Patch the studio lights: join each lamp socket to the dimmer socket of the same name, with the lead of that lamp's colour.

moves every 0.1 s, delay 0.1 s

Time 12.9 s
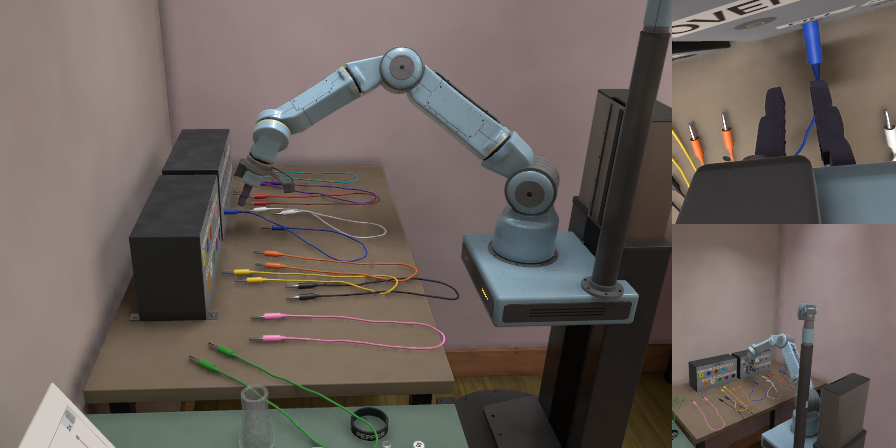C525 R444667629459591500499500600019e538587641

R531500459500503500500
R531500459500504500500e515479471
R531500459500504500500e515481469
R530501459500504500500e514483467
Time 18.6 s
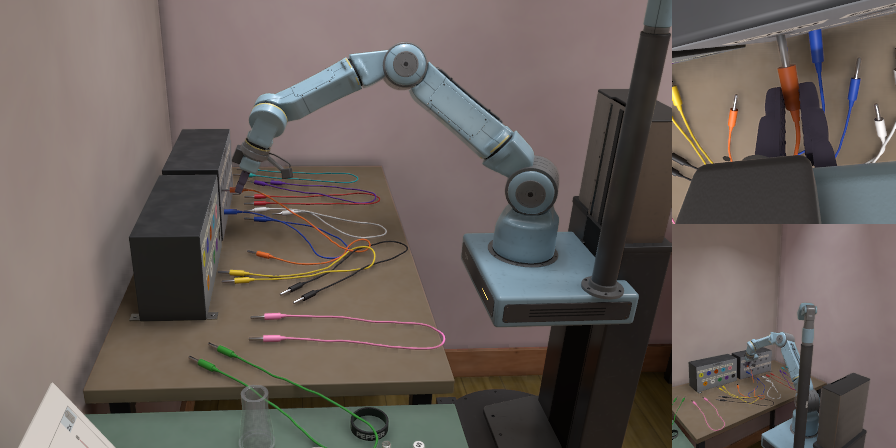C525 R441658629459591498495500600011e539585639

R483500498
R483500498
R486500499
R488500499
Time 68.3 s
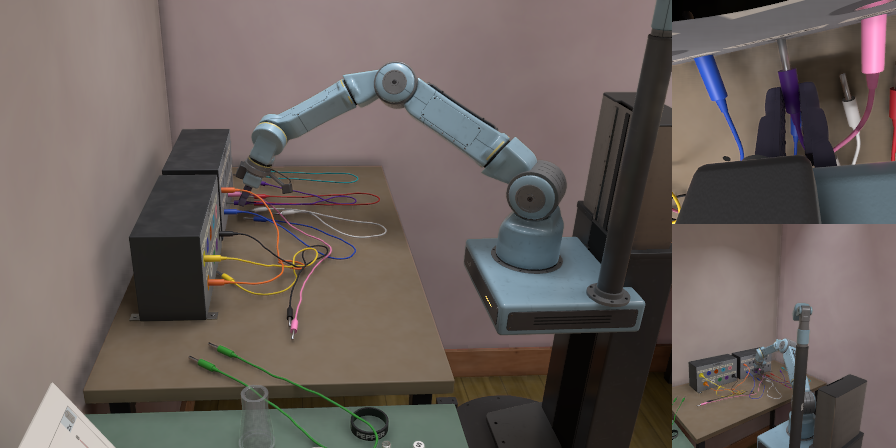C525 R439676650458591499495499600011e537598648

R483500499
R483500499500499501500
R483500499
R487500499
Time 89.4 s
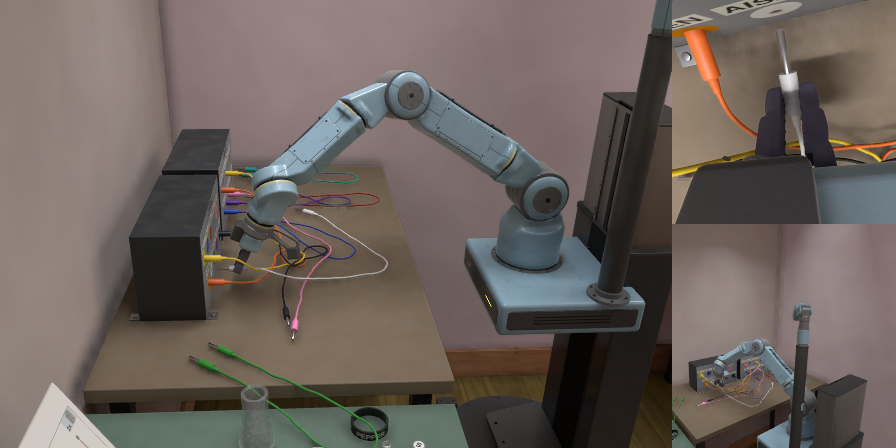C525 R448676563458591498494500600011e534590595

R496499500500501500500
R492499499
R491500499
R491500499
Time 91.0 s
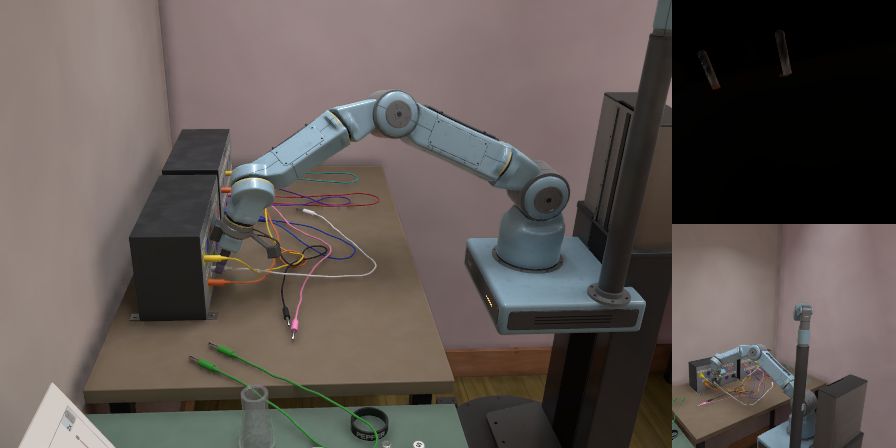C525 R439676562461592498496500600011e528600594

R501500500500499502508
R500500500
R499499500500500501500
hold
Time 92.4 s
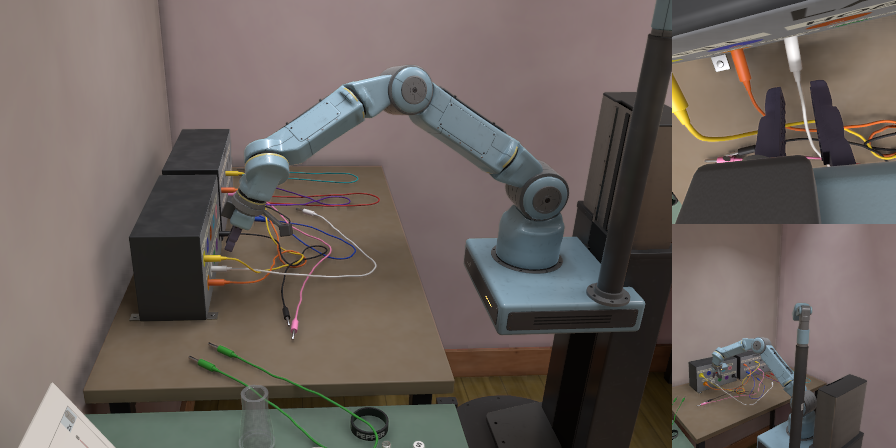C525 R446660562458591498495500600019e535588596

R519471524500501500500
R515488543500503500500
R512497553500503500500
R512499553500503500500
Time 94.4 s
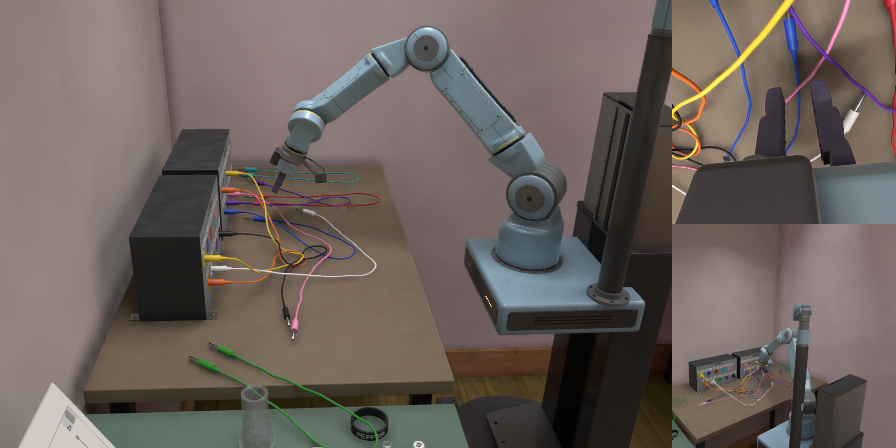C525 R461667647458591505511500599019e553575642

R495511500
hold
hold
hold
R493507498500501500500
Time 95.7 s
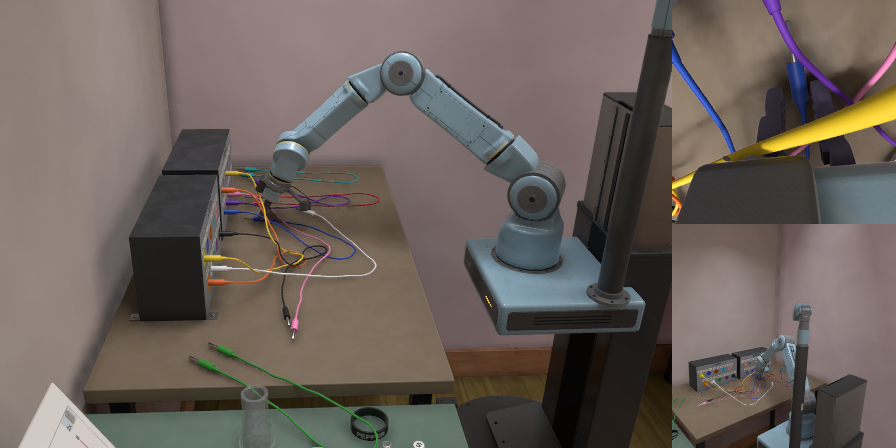C525 R453685648458590506513500599019e539590642

R501502503
hold
hold
hold
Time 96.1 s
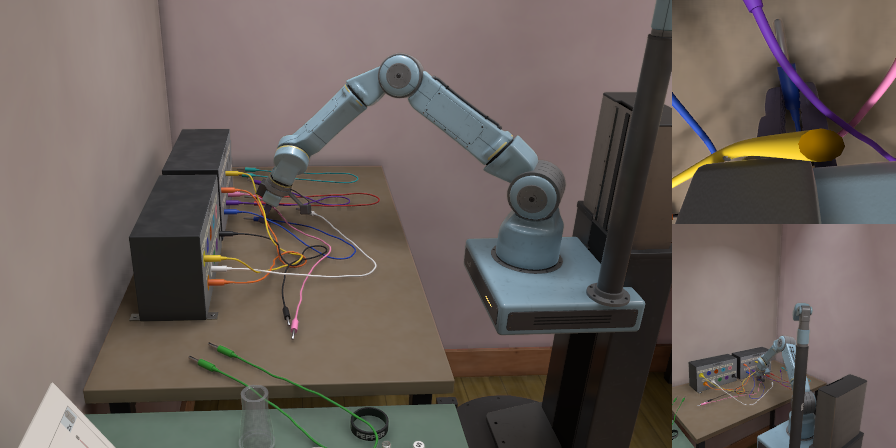C525 R453687649458590506513499599011e539591642

R507494496
R514486491
R519470492e521474499
R521459496e529469502
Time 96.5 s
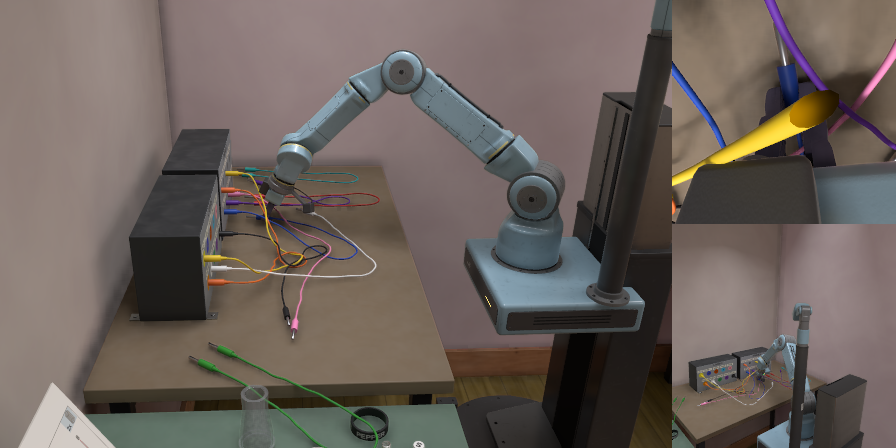C525 R456685647458590506513499599011e541587641

R523452498e533466500
R523451496e534467497
R522452495
R520453490
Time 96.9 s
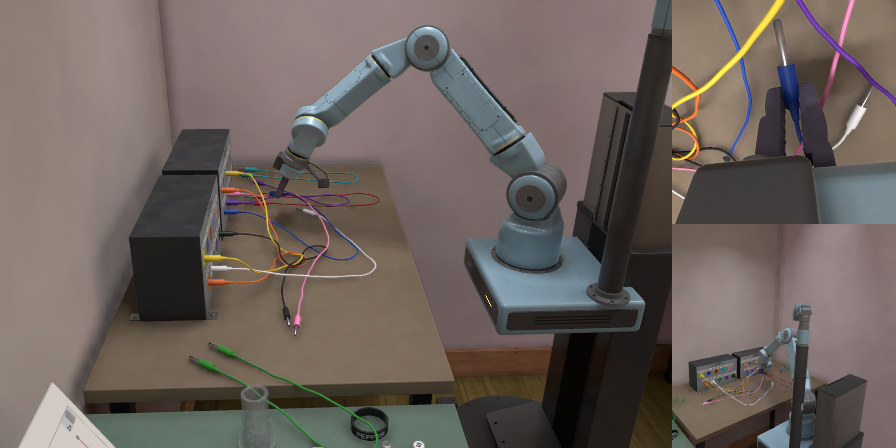C525 R466663645458590506513499599011e558570639

R511464474499498500500
R501479458500497500500
R494491450500497499500
R491497448500497499500
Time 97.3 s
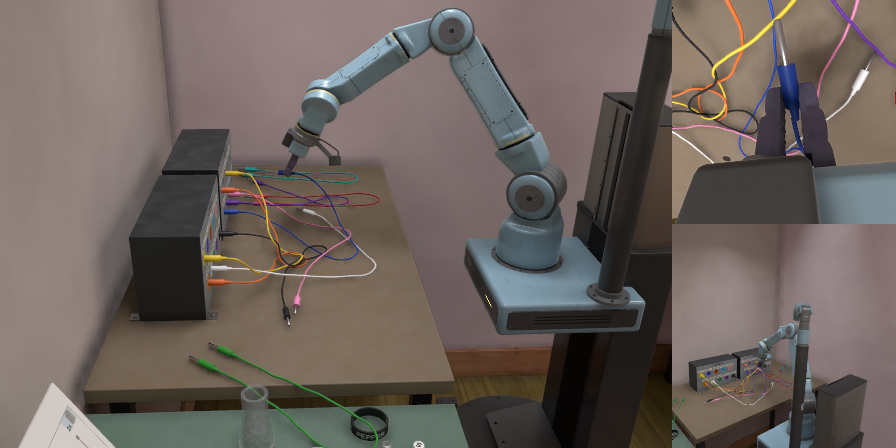C525 R470650635457590505511500599011e564564634

R490500447500497500500
R489501447500497500500
R490500447500496500500
R489500446500497500500
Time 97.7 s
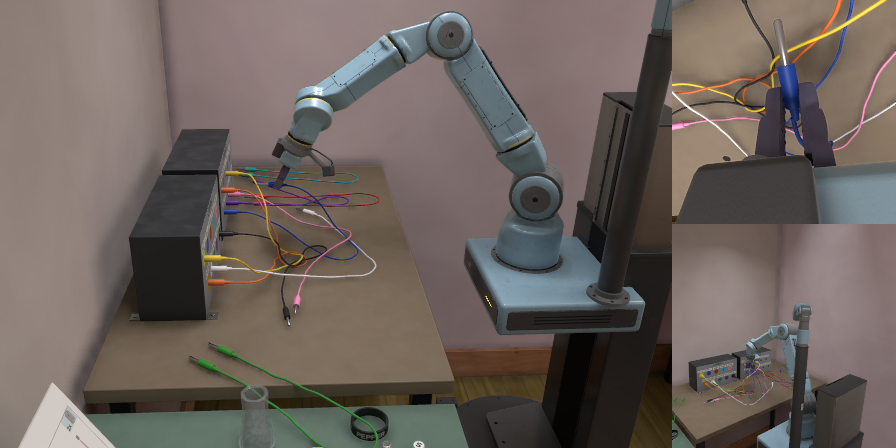C525 R466649612458591503506499600011e559565622

R489500447500497501500
R490500447500497500500e486510478
R490500448500497500500
R489500447500497500500
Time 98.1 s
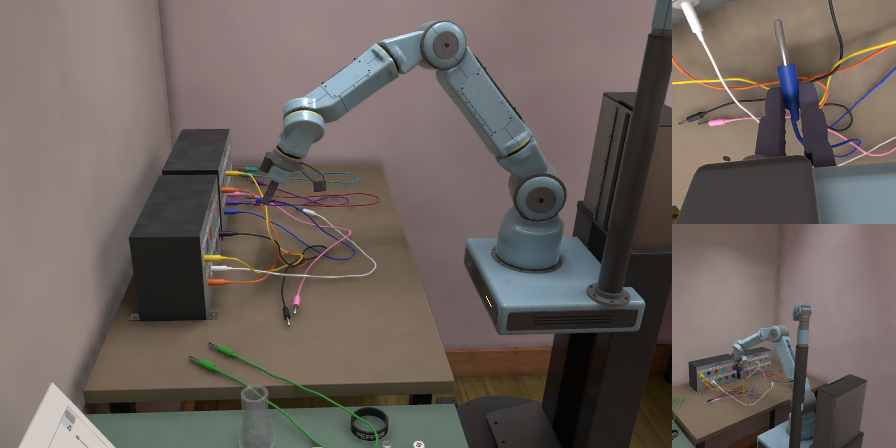C525 R461649588458591501501499600011e553568611

R489500445499496500500
R489502449500497500500
R487510457500498501500
R485518465500498501500
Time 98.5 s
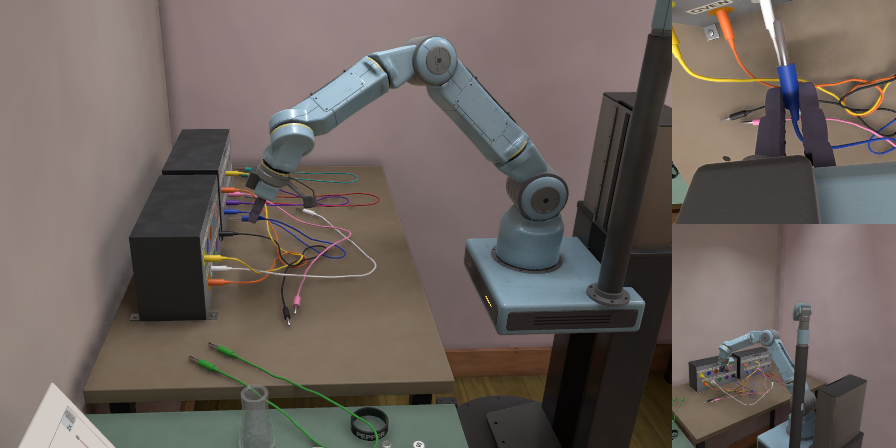C525 R456649566458591499497500600011e546574600

R487521482
R490518494
R495510499
R498504500
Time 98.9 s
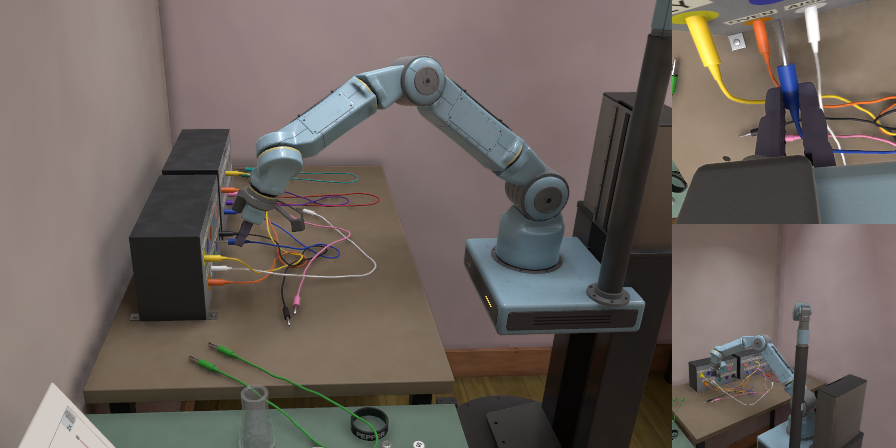C525 R450658556457590498495499600011e539583593

hold
hold
hold
hold
R497500500500500498500
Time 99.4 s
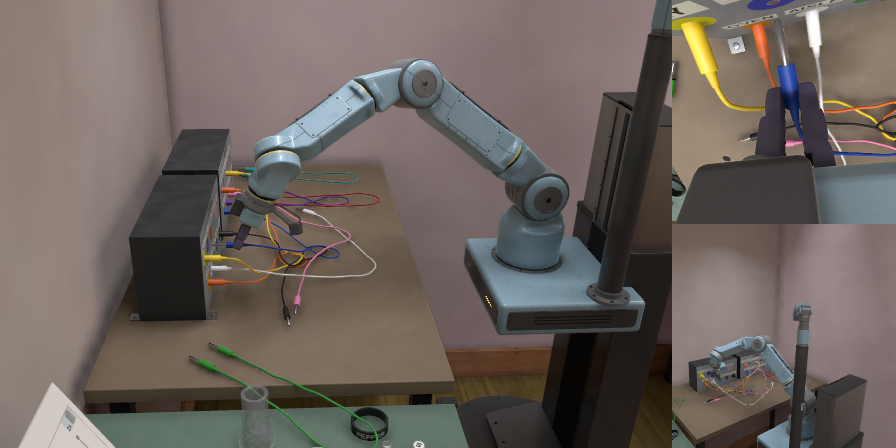C525 R450658556457590498495499600011e539583593

R493500500500501497500
R490501499
R490500499
R489500499
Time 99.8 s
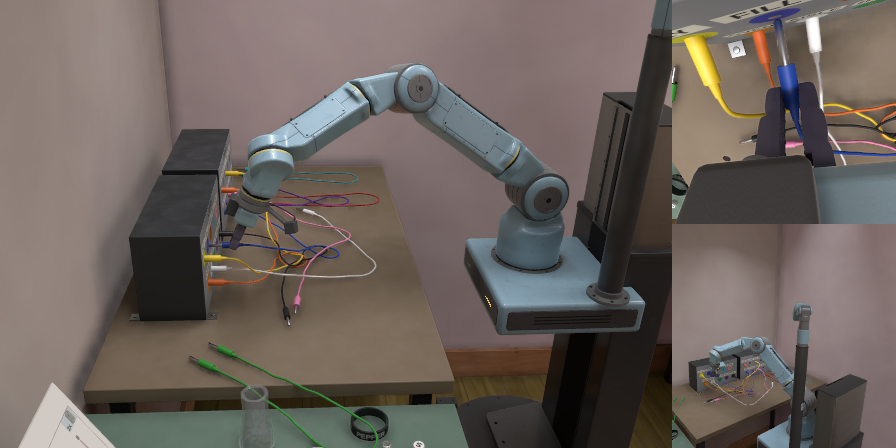C525 R447658556460591499496500600011e537586592

R485501499
R484500499
R482500499
R483500499
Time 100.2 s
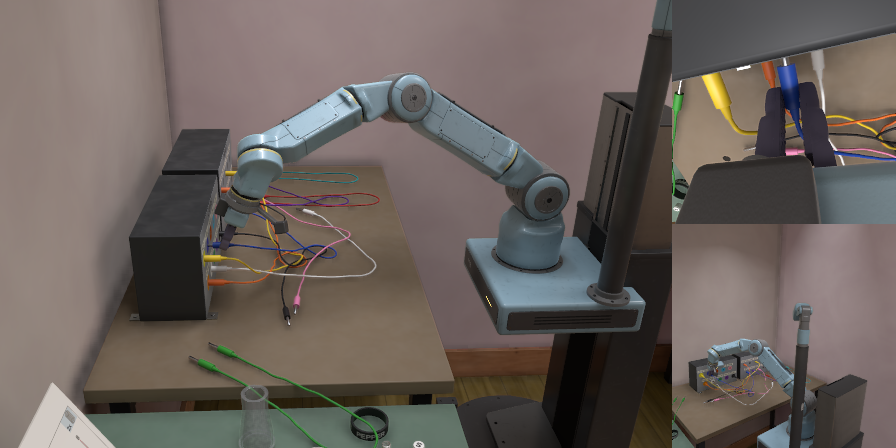C525 R443658555460592499496500600011e534591591

R484500499
R488500500
hold
hold
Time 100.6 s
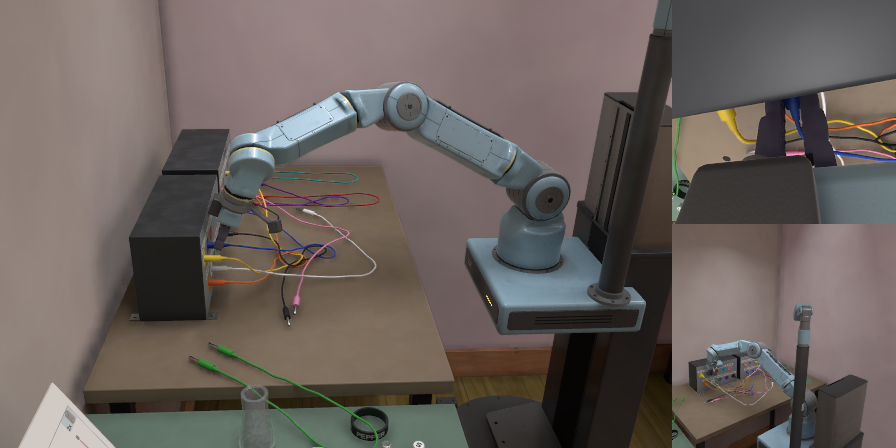C525 R440658555462592499497499600011e531595590

R495500500
R500500500499499503510
R500500500499500503508
R500500501500500502500
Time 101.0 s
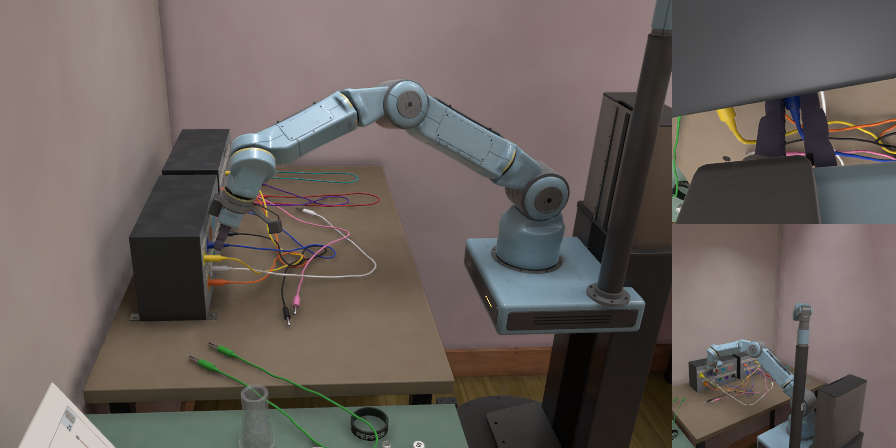C525 R440658555461592498496500600014e532593591

hold
hold
hold
hold
R504490499
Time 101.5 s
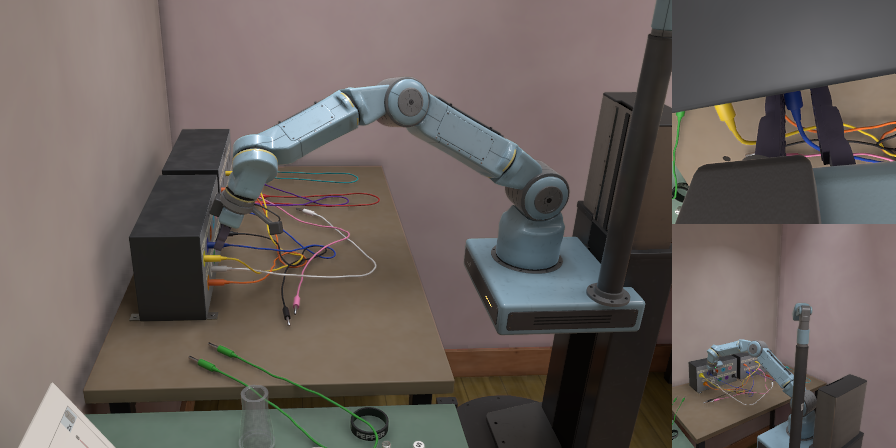C525 R440659555459591498496500600019e533593591

R509481500
R513477513
R513481529
R511488544e513477532
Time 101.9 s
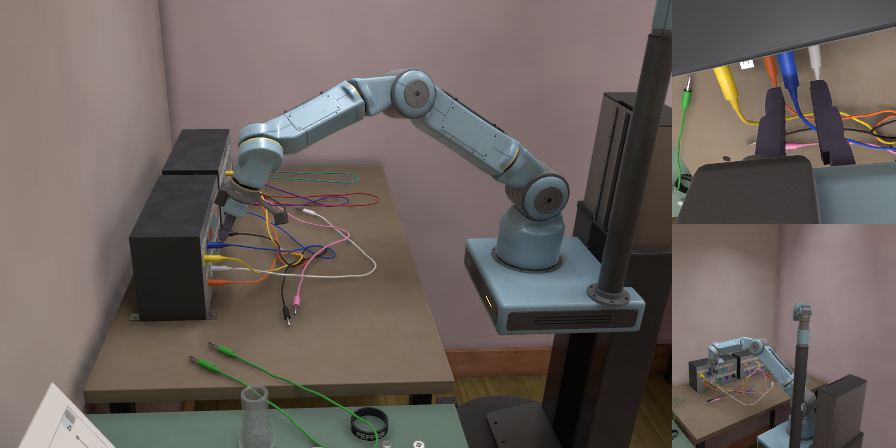C525 R444652557459591498496500600019e536587593

R510495550e512481536
R508500552
R509501552
R508500552500499500500
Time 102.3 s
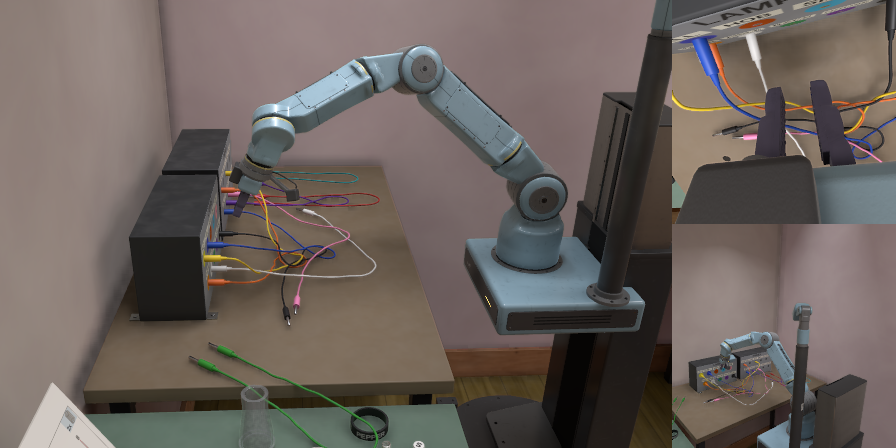C525 R449649581459591498496500600019e543577610

R508500553
R508500553
R508500552
R508500552
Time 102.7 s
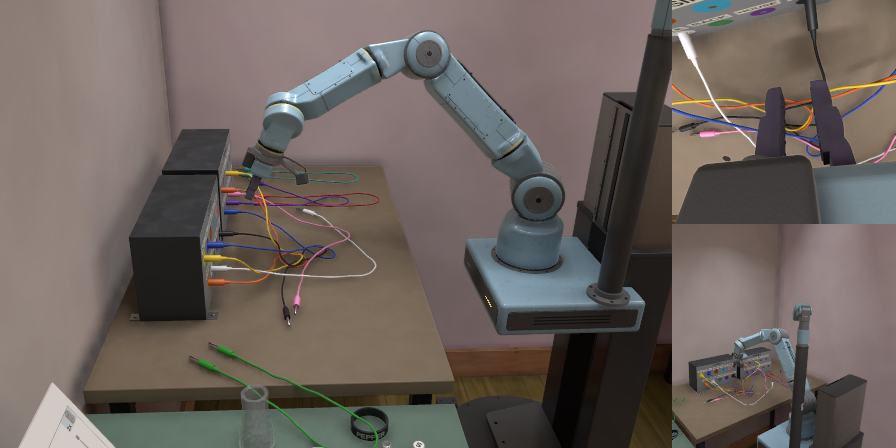C525 R452649601459591498495500600019e547574620

R508500552
R508500553500499501500e512499533
R508500553e511501534
R508500552
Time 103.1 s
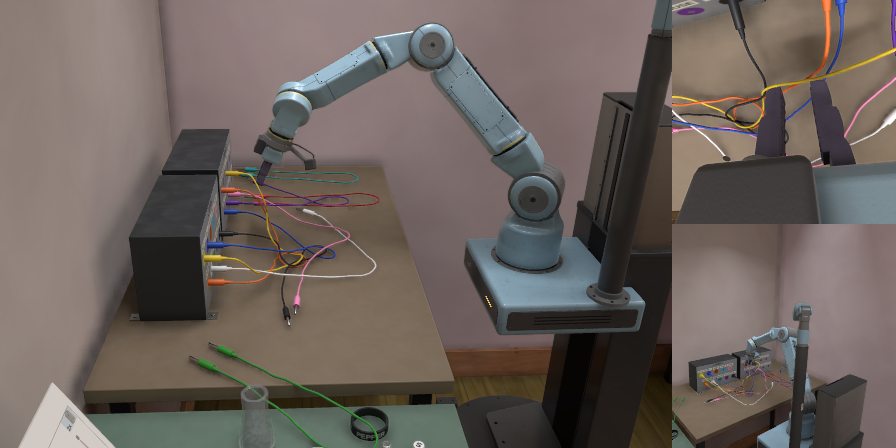C525 R456649627458591498494500600019e554572637

R508500551
R508500551
R508500552
R508500553
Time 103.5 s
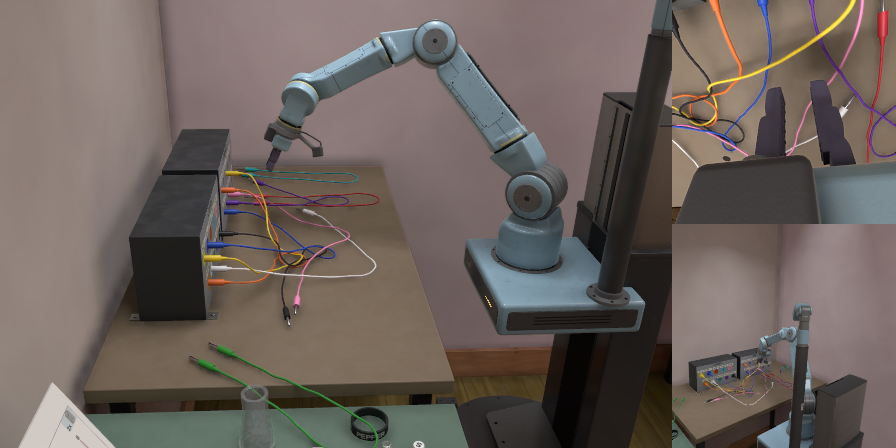C525 R460649646458591498494500600019e557573646

R508500553
R507500552500499500500
R507501552
R504507549
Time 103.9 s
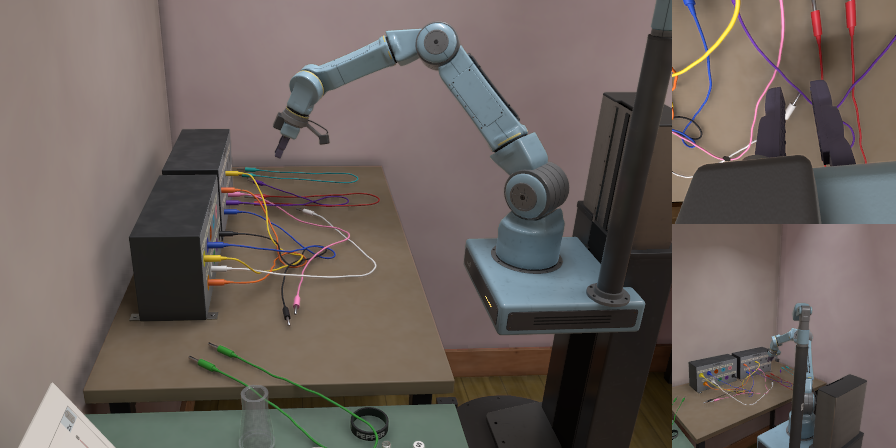C525 R464649672458591497493500600019e562578660

R500514544500500501500
R492526527e492525521
R485536511
R481540501
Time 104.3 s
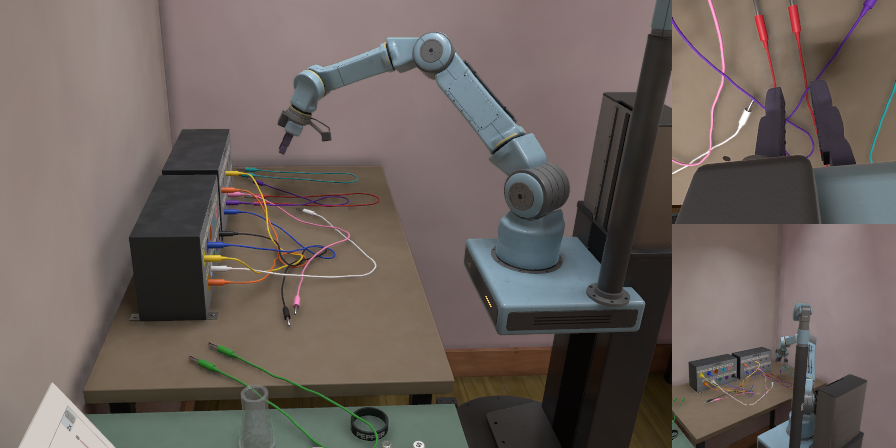C525 R463657687458591497493500600019e559589669

R483538499
R487530498
R490521499
R495510499
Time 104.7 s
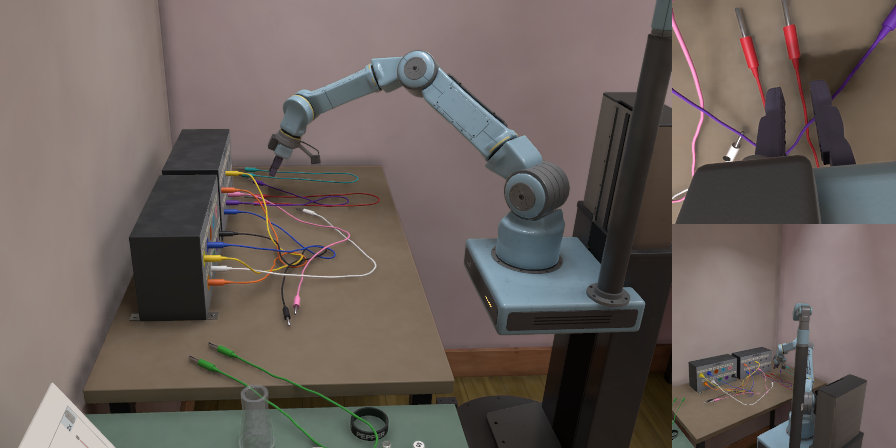C525 R457671688458591497493500600019e552596670

R498503500
R500500500
hold
hold
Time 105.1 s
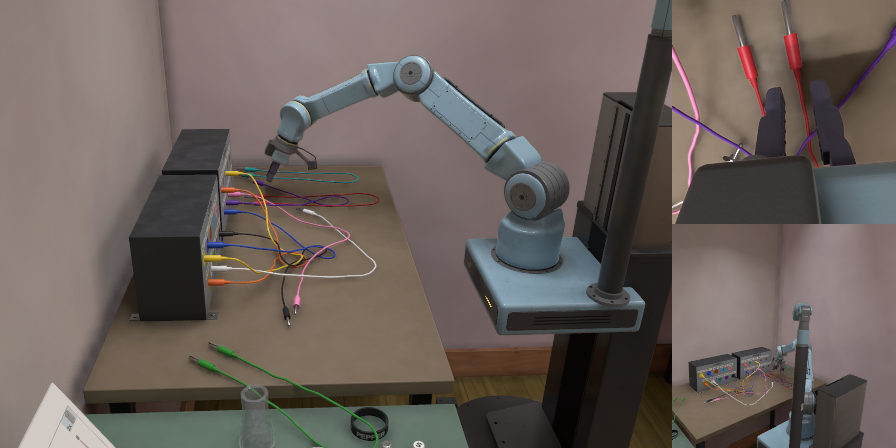C525 R455674687458591497493500600019e551599670

hold
R497509500500499500500
R493518500500498500500
R490525500500498500500
R489525499
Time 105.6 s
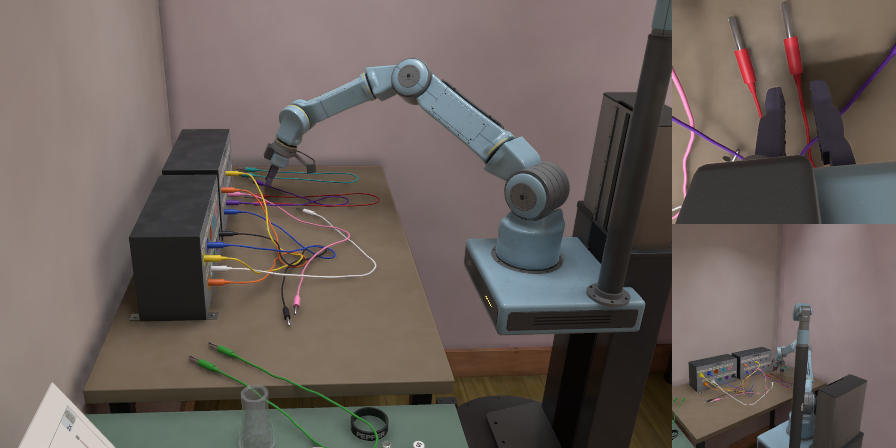C525 R453679687458591497491500600019e548604670

R490522499
R493516500500500500480
R496508501
R498501502
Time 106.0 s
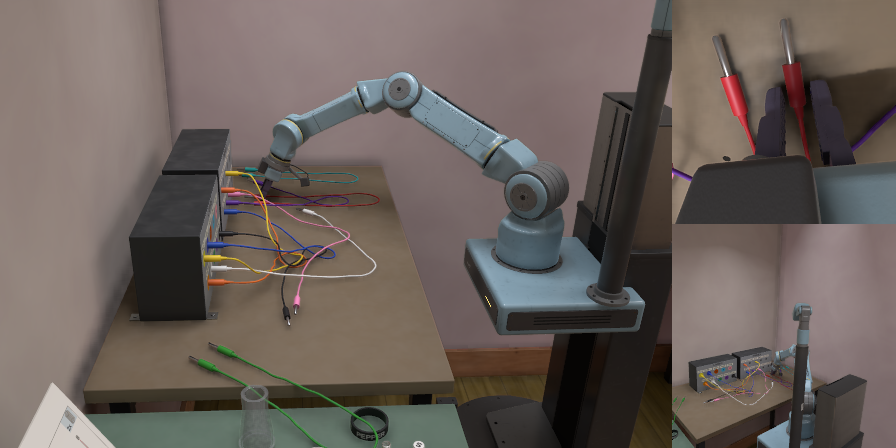C525 R450688687458591496491500600018e544610670

R500500501
hold
hold
hold
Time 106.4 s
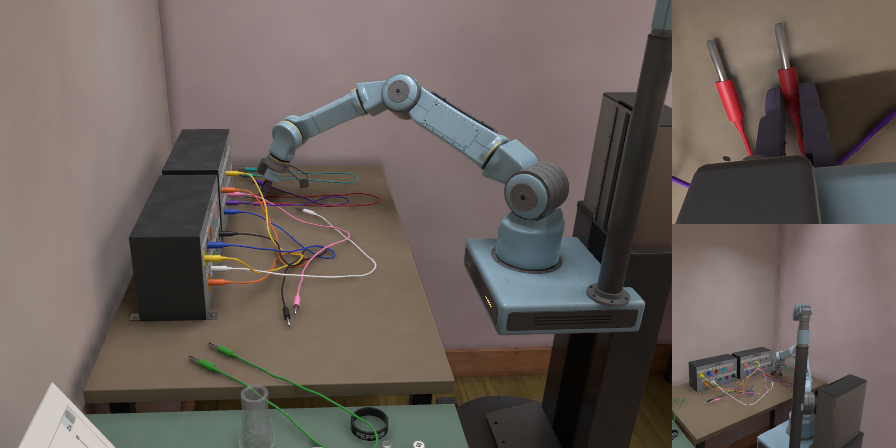C525 R449688688458591496491500600011e544610671

R504491500
R509479501
R515466502
R516460500
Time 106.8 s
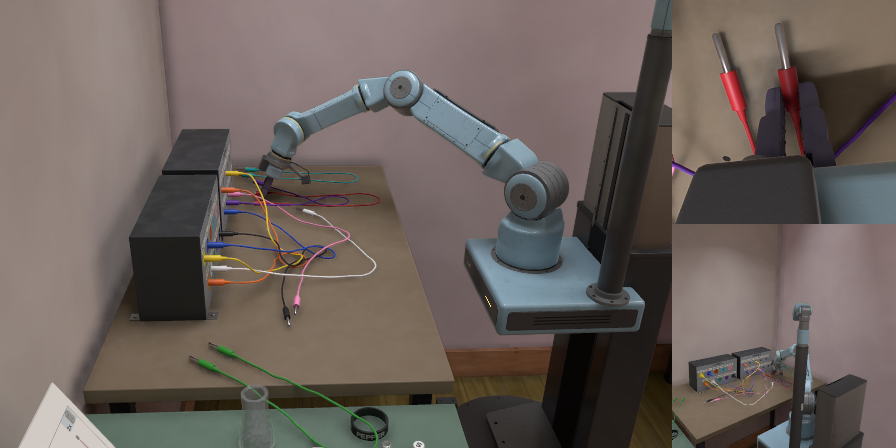C525 R451683688458590496491500600011e546607671

R504462489500501501500
R488473479500503503500
R476496477500503503500
R473514483500502502500
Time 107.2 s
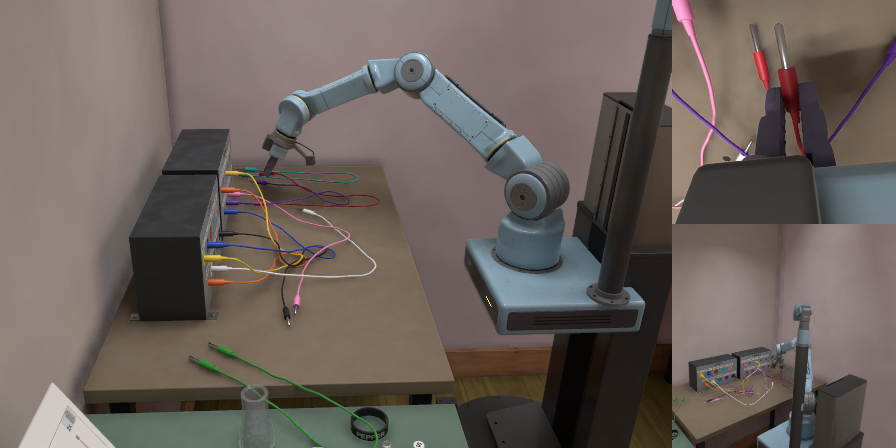C525 R451668682455589498494499600011e548597665

R478522491
R487519496
R495510500
hold
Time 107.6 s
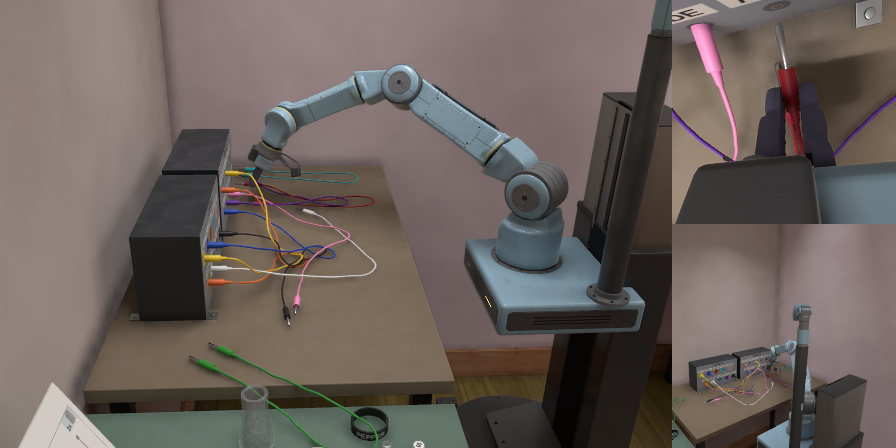C525 R444675679454589498495499600011e542603663

hold
hold
R498500501500500498500
R497500501500501496500
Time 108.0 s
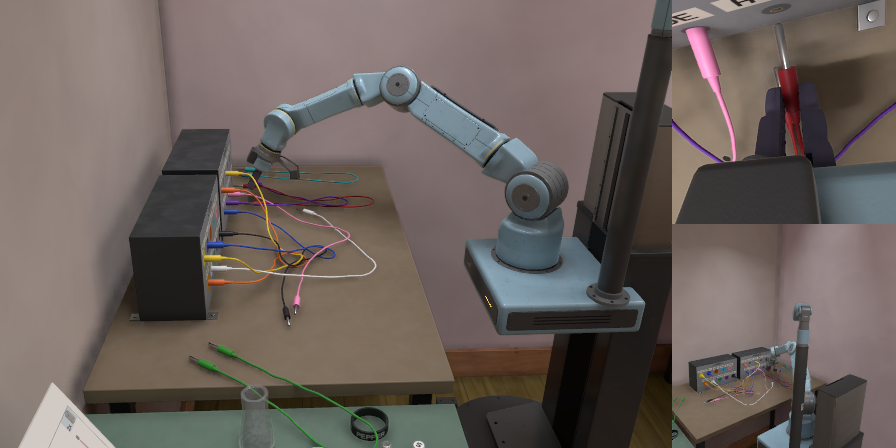C525 R443676679454589498495499600011e542604663

R496501500500501496500
R496500499
R494500500
R492500499
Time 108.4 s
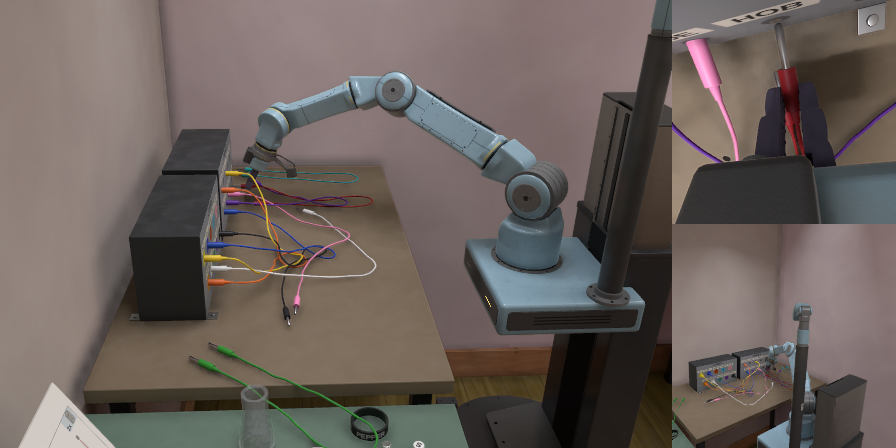C525 R441676679458591499496500600011e539607661

R488500499
R485500499
R484500499
R482500499
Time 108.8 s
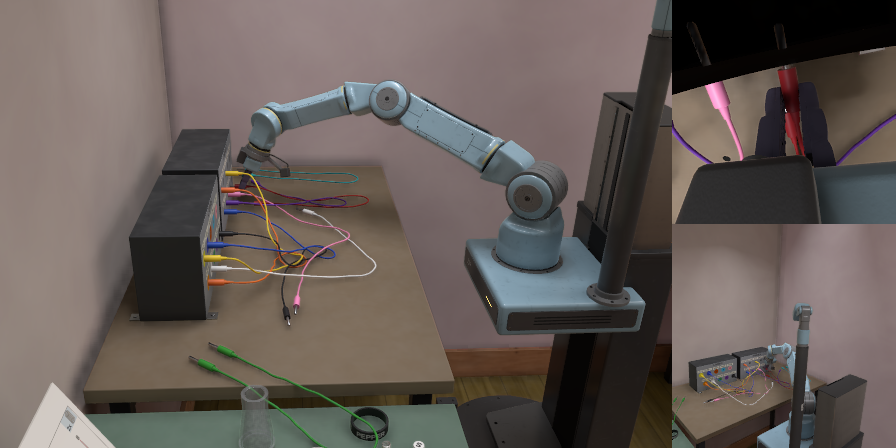C525 R437676678459591498496500600011e535611659

R482500500
R484500500
R487500500
hold
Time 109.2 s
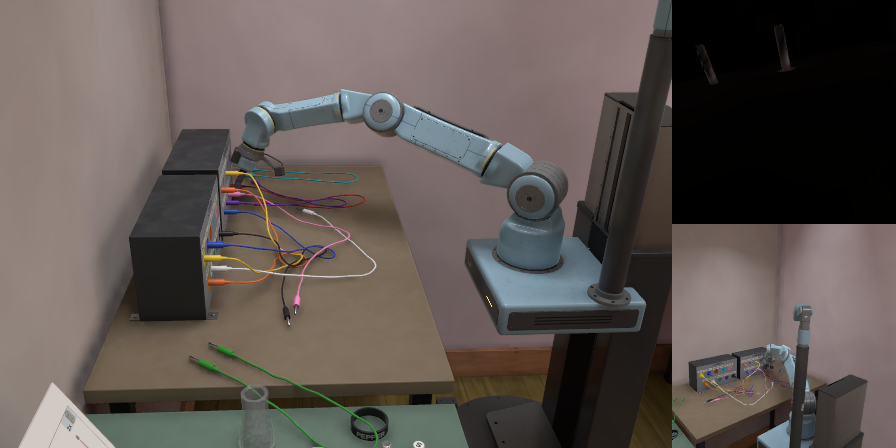C525 R434676678461592498495501600011e531618656

R489500500501500504500
hold
hold
R495500500
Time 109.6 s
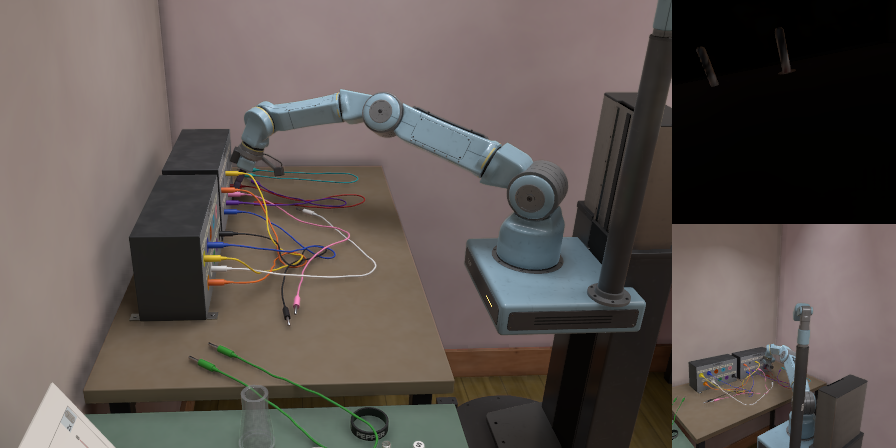C525 R434676678460592498495500600011e531618656

R499500500500500503510
R500500500500500502509
hold
hold
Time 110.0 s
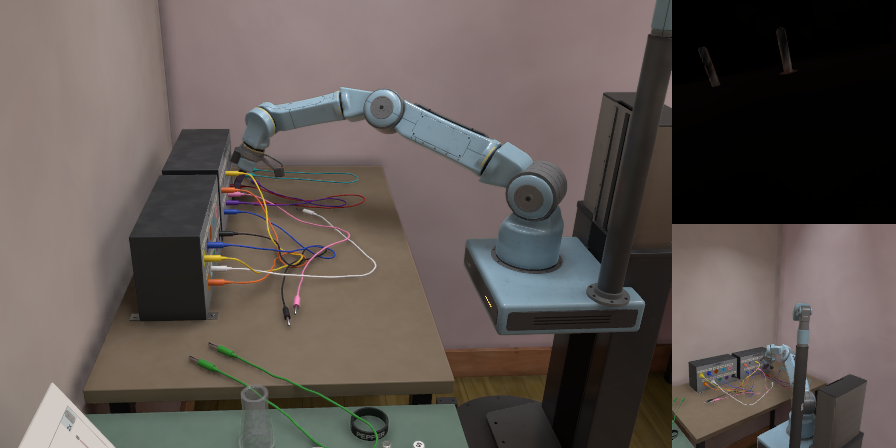C525 R434676678458591498495500600020e532616657

hold
hold
R505490500
R509481499
R511476499
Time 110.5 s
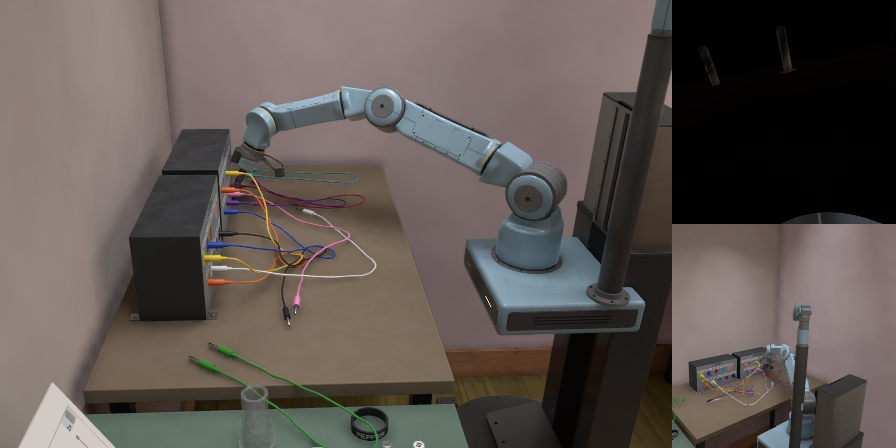C525 R435673678458591498495500600020e534611658

R509481499e511483505
R505488500
hold
hold
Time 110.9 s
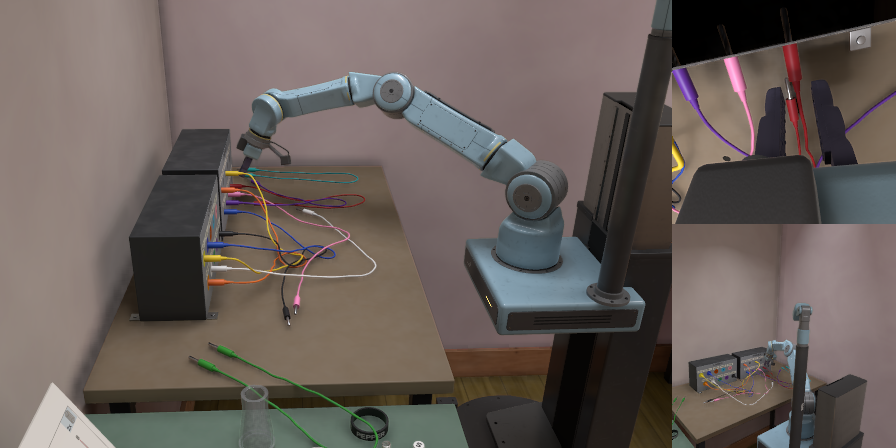C525 R438667678458591498495500600020e537607659

hold
hold
B500492499
B500479500
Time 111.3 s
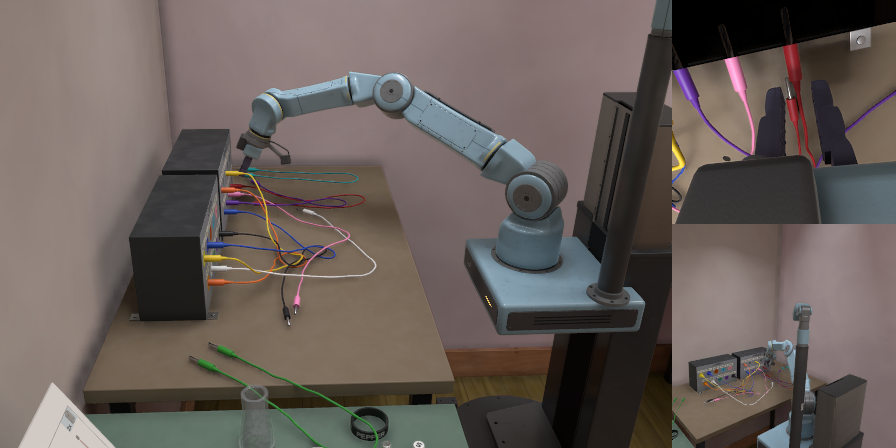C525 R438667678458591498495500600020e537607659

B500464500
B499452500
B499446500
B500444500
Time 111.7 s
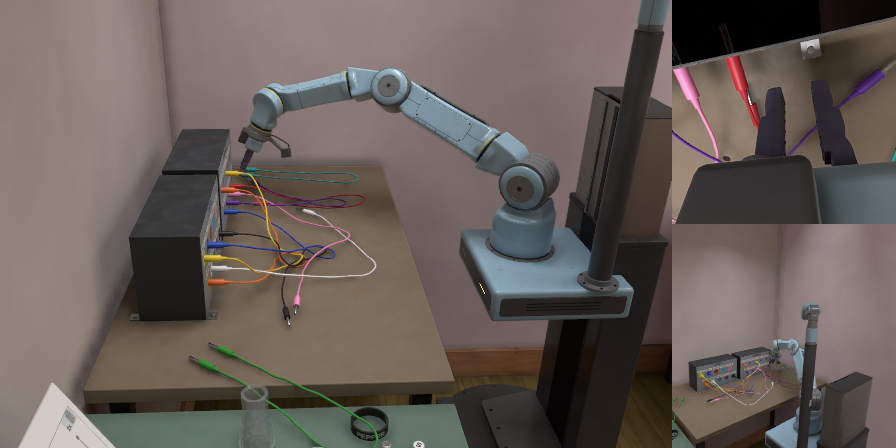C525 R437667695458591498495500600020e537607673

B500448500
B500455500
B500468500
B500482500
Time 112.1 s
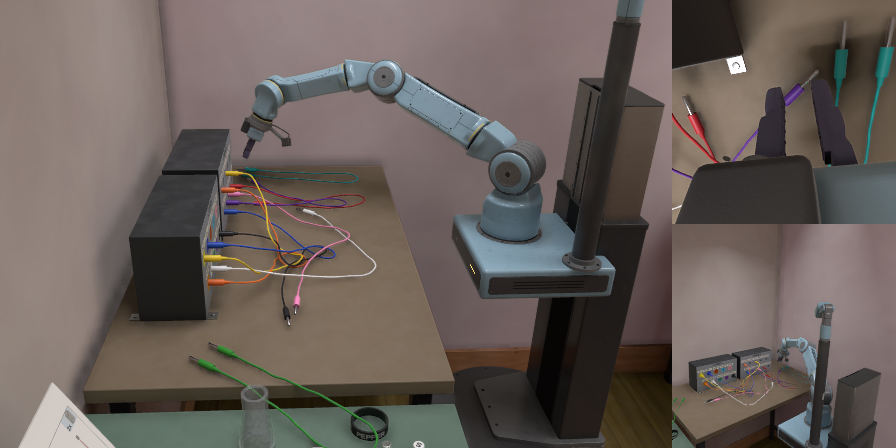C525 R436667717458591498495500600020e535607696

hold
hold
hold
hold
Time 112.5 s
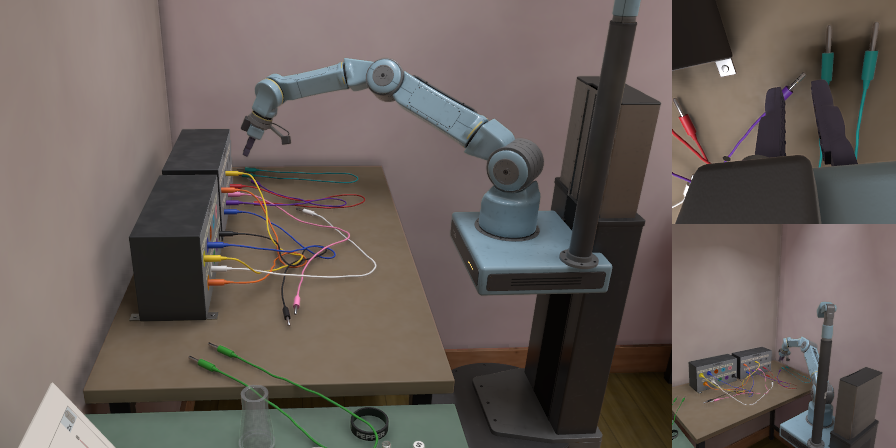C525 R436667719458591498495500600020e535607700

hold
hold
R510500495
R520500489500501500500
R526499487500504500500
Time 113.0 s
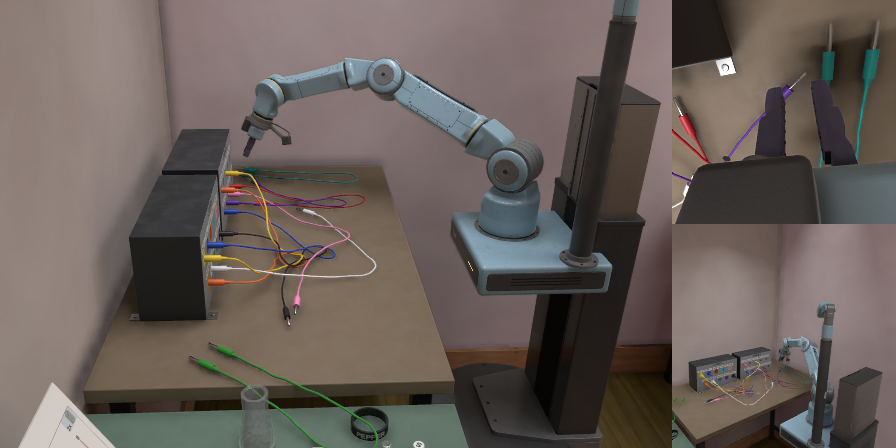C525 R437667718458591498495500600020e537605700

R525500487500507500500
R517500492500512500500
R508499496500516500500
R503501498500517500500
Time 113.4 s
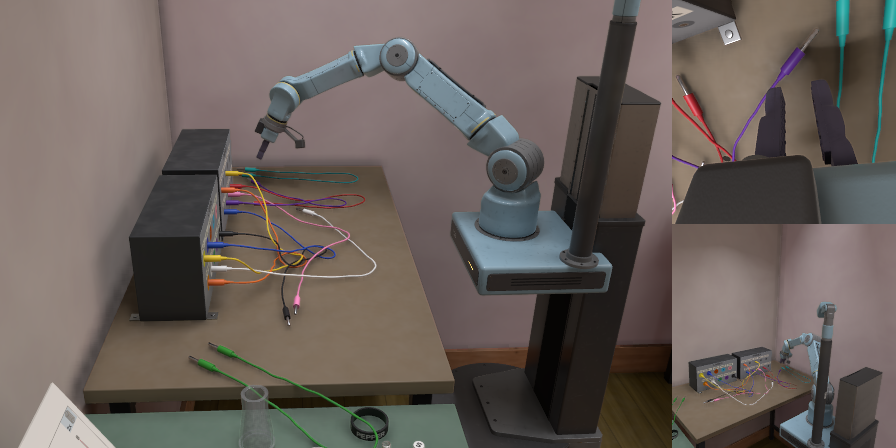C525 R447667713458590504509500600020e543591696

R502500500500518500500
R502499501500518500500
R501500500500517499500
R501500500501517499500
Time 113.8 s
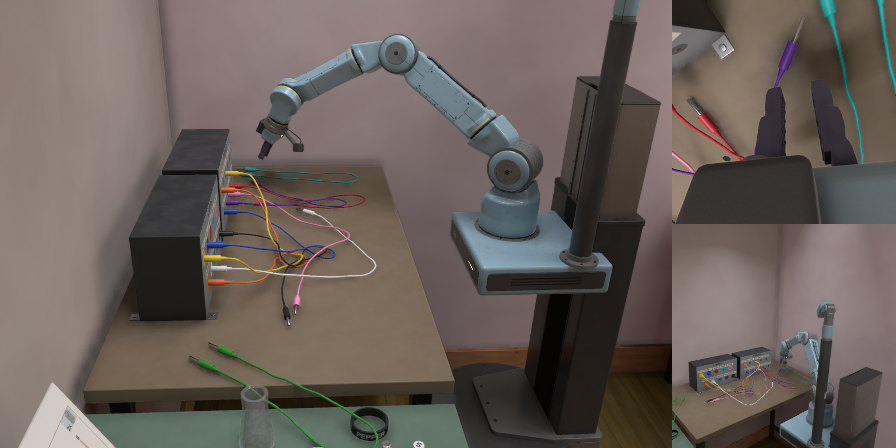C525 R448667713460590515535500593020e541588688

R501500500501518500500
R501500499500518500500
R501500500500518500500
R500500500500518500500
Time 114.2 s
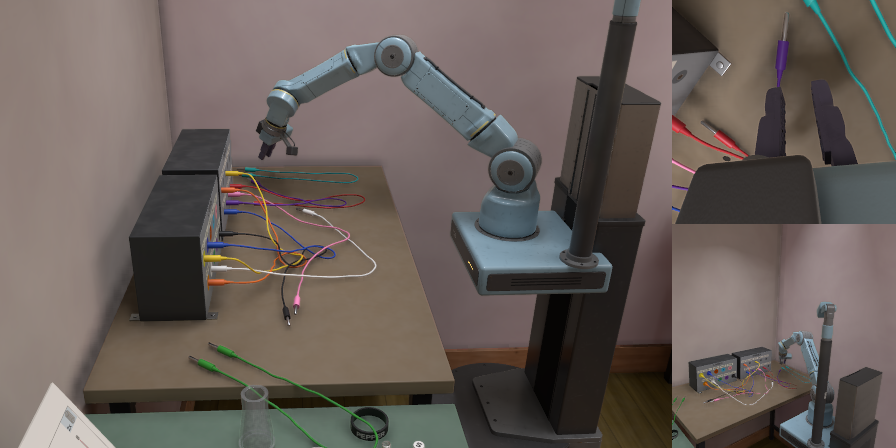C525 R448667713465590524556500583020e539587682

R500501497501517500500
R498506489501512500500
R495511481500507500500
R494516488500504500500
